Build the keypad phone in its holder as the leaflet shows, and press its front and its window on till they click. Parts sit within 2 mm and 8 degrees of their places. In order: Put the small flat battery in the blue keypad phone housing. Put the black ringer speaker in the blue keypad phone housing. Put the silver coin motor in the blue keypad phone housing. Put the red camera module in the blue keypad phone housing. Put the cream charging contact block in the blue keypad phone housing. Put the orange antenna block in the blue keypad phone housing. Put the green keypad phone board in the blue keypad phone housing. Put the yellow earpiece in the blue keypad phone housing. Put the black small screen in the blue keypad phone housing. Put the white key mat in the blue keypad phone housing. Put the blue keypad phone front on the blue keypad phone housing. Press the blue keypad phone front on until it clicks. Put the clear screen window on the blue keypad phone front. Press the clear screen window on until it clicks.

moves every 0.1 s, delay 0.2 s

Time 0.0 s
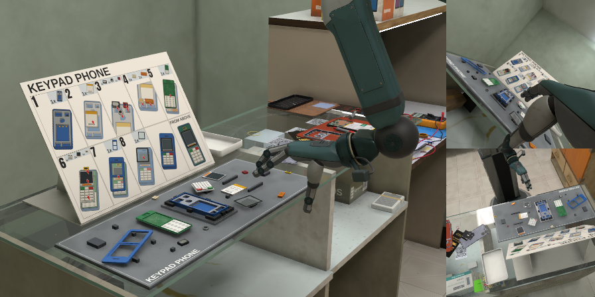C521 R527621509455588518422452540096t515488623i521606624m504606625e547505504

hold
Rm500498500
Ri498500500m500481499
Ri496500500m500456485
Ri495500500m501445462
Rm502459456
Ri498500500m502482469
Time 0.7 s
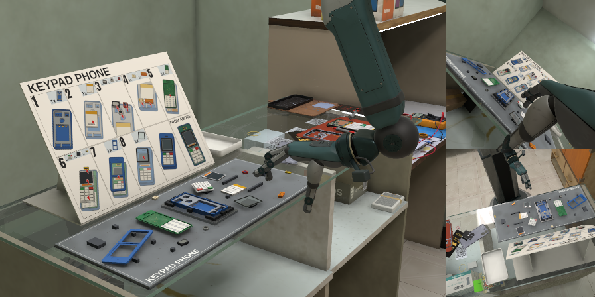C521 R527621509456588518422452540086t515488623i518605624m504572617e547505504

Rm501496487
Rm500499494
Rt500501500i499499500m500500495
R499497503500501501500t500511501i499489501
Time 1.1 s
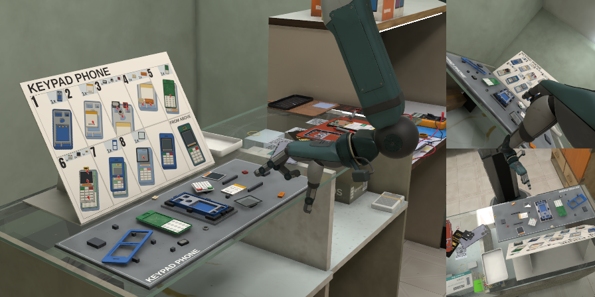C521 R527621509456588518422452540072t515488623i516605624m506544579e547505504

R496493508501501502500t500514501
R492485517503503504500t500514499i500486496
R488476527504505506500t500511493i500487489
R485470538505507506500t500513485i501486483
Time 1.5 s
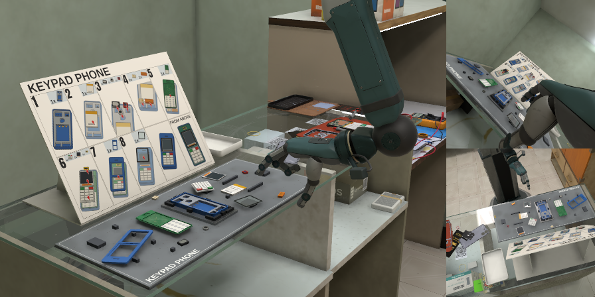C521 R526619510455587519423451541058t515497624i515596625m506544574e548504504

R482468546505508506500t500510485i501489487
R478479552501508501500t501511489i501492493
R473497554495508494500t500503498i501497498
R472515548489506486500t501512496i502490496m500500497
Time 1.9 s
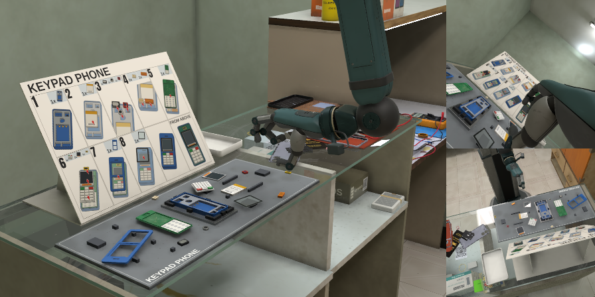C521 R518607528450581529432442545030t516515610i516576608m506544574e556494507

R475528537484505481500t500503499i500498500m500499500
R480530525482504480500t501509496i501492498m500500499
R486527515482503481500t500497500i499504502m500500502
R492519508485502483500
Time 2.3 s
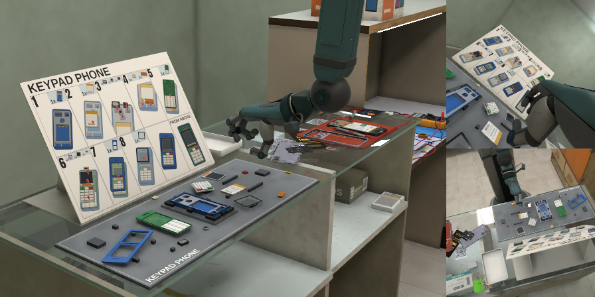C521 R508615545470594518427465559018t516523606i517570606m506543573e562489510

R496513505488502486500
R498508503492501490500
R499505501495501494500
R499503500497501497500
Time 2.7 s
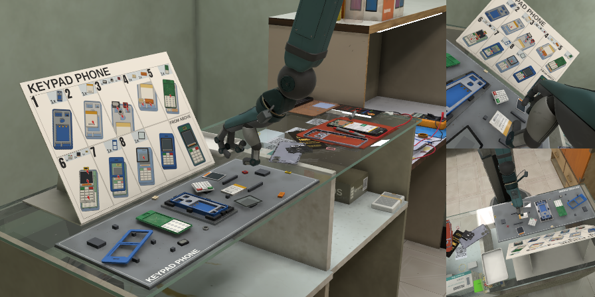C521 R505622548492600499424495565022t516521606i517573608m506543574e562490511

hold
hold
hold
hold
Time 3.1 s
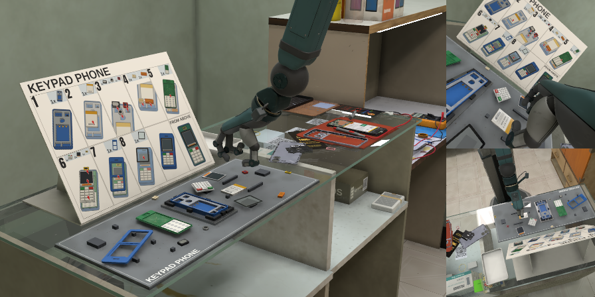C521 R505623548496600495425500566022t517521606i517573608m506543574e561491512

hold
Re502501498
Re504502497
R501499500e505502496
Re506502496
R500499500e507503495
Re508505494
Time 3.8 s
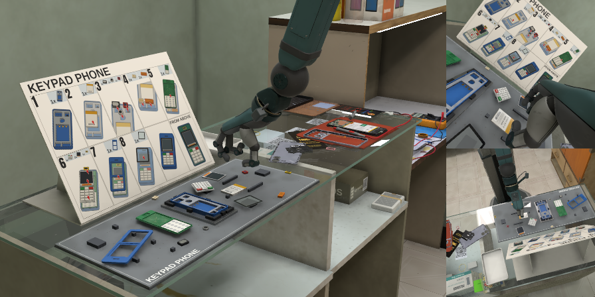C521 R505623548496600495425500566023t517521606i517573608m506543574e563492511

Re509505493
Re509506493
Re510506493
Re510507492
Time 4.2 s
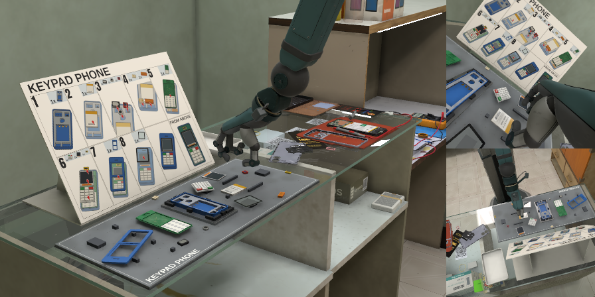C521 R505623548496600495425500566023t517521606i517573608m506543574e566494509

Re511508492
Re511509492
Re511509492
Re511509492
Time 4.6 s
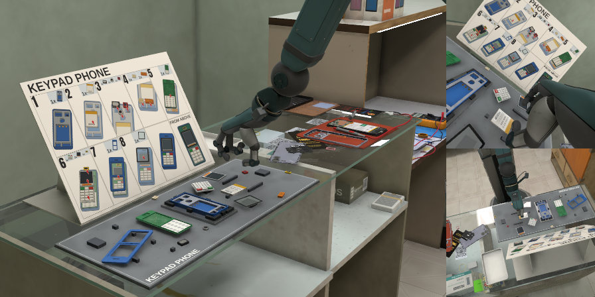C521 R505623548496600495425500566023t517521606i517573608m506543574e570497506

Re511510492
Re511511492
Re511511492
Re511511492
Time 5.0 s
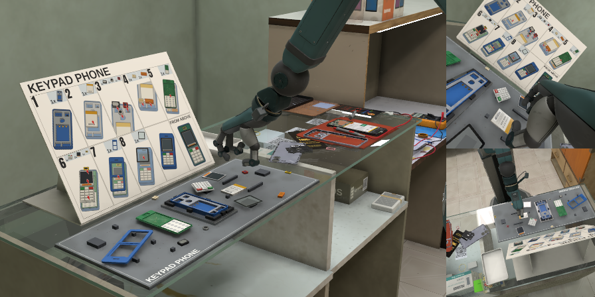C521 R505623548496600495425500566023t517521606i517573608m506543574e575501502

R500500500e511512492
Re511513492
Re511513492
R500500500e509512493
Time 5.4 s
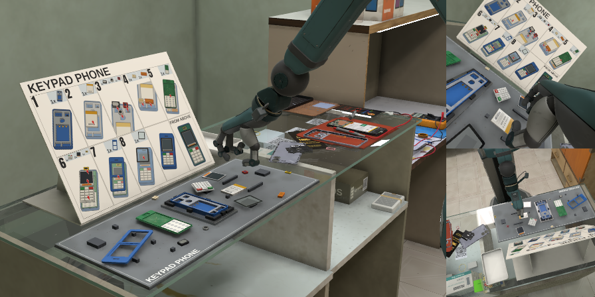C521 R505623548496600495425500566023t517521606i517573608m506543574e579505499

Re507510495
Re505508496
hold
R500501500e502505498
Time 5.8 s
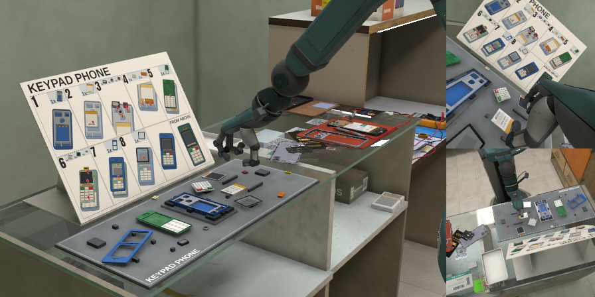C521 R505623548496600495425500566023t517521606i517573608m506543574e583510496

Re502504499
hold
hold
hold
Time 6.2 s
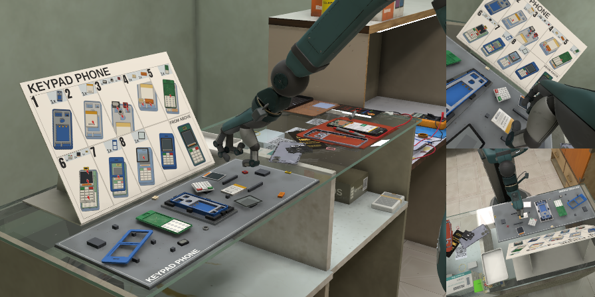C521 R505623548496600495425500566023t517521606i517573608m506543574e585512495

hold
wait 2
R500501500500499499500
hold
R500500500500500500500
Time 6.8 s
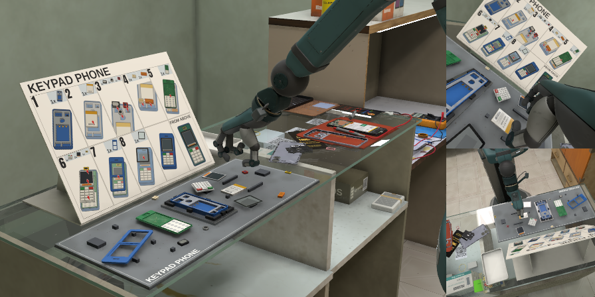C521 R505623548496600495425500566023t517521606i517573608m506543574e585512495

hold
R500500500
hold
hold
hold
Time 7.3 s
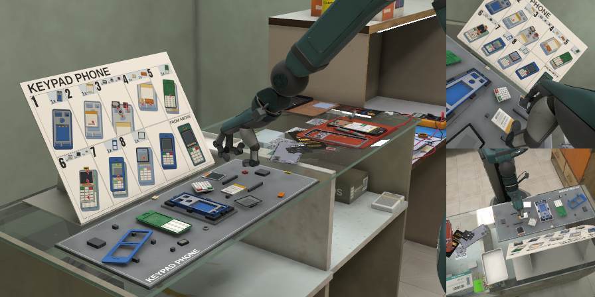C521 R505623548496600495425500566023t517521606i517573608m506543574e585512495

R500501499
R499506498
R498512498
R498518498
R498522497500500501500
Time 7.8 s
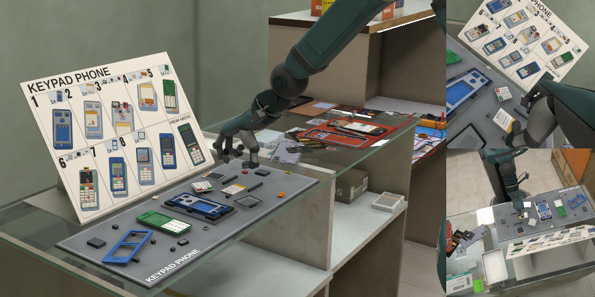C521 R505625547496600495424500565023t517521606i517573608m506543574e584513495

R499523497
R499522499
R500517500
R500512500
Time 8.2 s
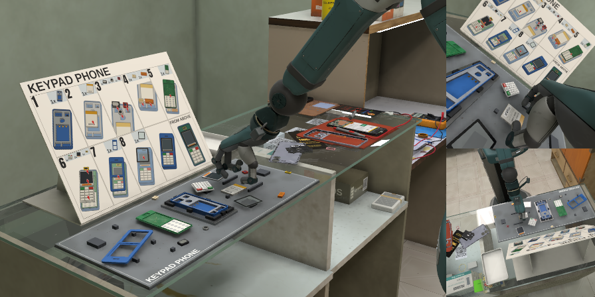C521 R504634546495600495424500565023t516521606i517573608m506543574e580516498

R500506500
hold
hold
hold
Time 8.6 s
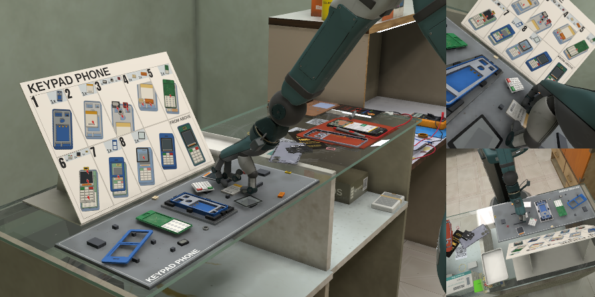C521 R504638546495600495424500565023t516521606i517573608m506543574e577518500

Rt501505500i501495500
hold
Ri500495500
Rt500501500i500498500
Rt499500499i500498499m500500499
Rt500501499i501497499m500500497
hold
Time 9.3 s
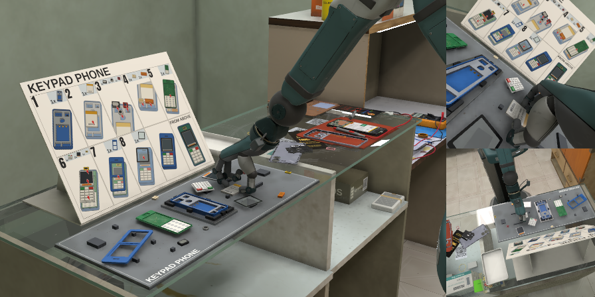C521 R504638546495600495424500565017t517524607i517569608m506543574e577518500

Rt500503499i500496499m500500497
Rt500503499m500500497
Rm500500497
Rm500500497
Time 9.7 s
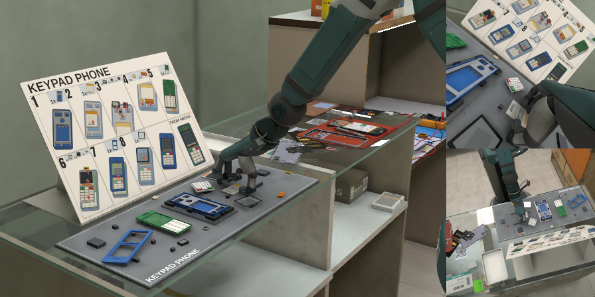C521 R504638546495600495424500565017t517524606i517569608m506544572e577518500

R500499500
R500496500m500500497
R503492501499501500500
R508489502499502500500
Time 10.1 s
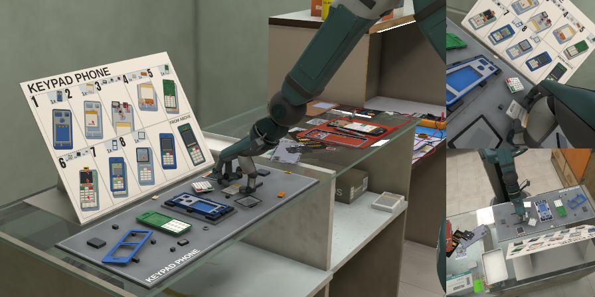C521 R504638546495600495424500565017t517524607i517569608m506544568e577518500

R518489504500503500500t500503499m500501498
R530491505500504500500
R540493508500506500500
R548496510500508500500
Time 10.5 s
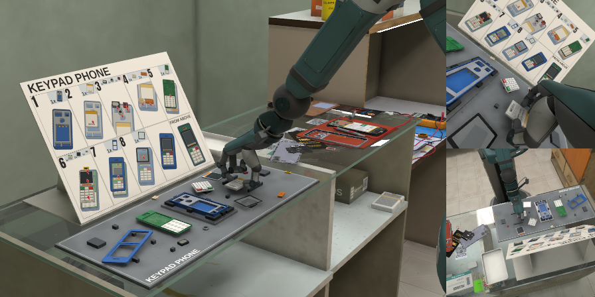C521 R508634547495600494426500567017t517524607i517569608m506544565e580516498

R548501510500509500500
R542504509500508499500
R531508507500506499500
R519510505
